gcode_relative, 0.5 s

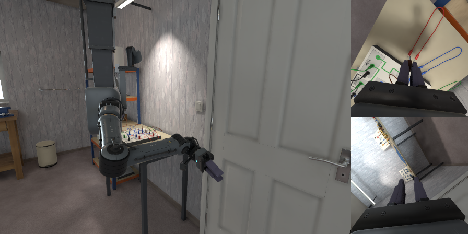R 451 -618 991, 28 -91 -29, 26 37 -89, 25. L 80 731 962, -6 4 -100, 62 78 -1, 11. Base. Camera 99 -1174 1355, 28 94 -20, 96 -29 2

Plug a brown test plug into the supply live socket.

T2 G91 G1 X101.8 Y-20.7 Z6.1 A-16.8 B-19.2 C-12.8 S0.4
